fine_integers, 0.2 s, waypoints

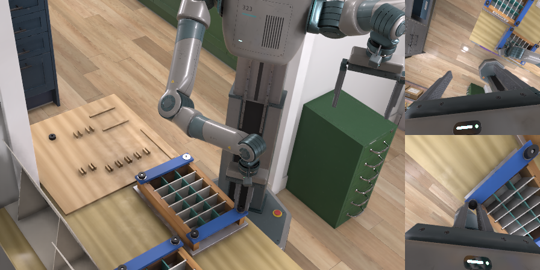R 567 88 954, 0 0 -100, 3 -100 0, 25. L 576 360 1453, 0 0 -100, 0 -100 0, 128. Base. Camera 1837 225 2320, -74 -17 -65, -28 96 7
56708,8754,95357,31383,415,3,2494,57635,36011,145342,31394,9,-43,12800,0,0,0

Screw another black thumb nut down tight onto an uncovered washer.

56811,9147,95449,29840,-9691,-21,0,57592,35991,145362,31400,8,-50,12800,0,-9,-3
